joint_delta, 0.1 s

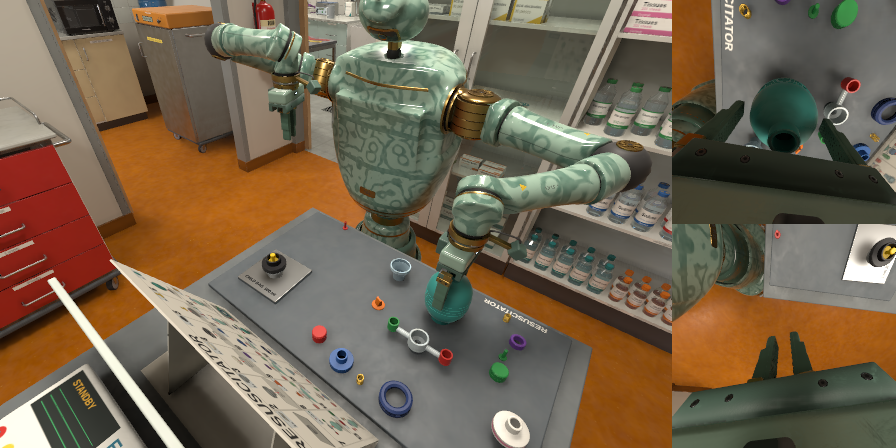R joints 125 43 -87 132 -100 113 -58, 333 -149 271, 0 0 -100, 94 34 0, 18. L joints 100 79 -96 119 120 -103 -18, 407 381 111, 0 0 -100, 100 0 0, 105. Torso joints 288. Base. Camera 925 489 625, -62 -49 -61, -63 77 2

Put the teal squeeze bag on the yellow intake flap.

L486500497499480519492500 B500500500
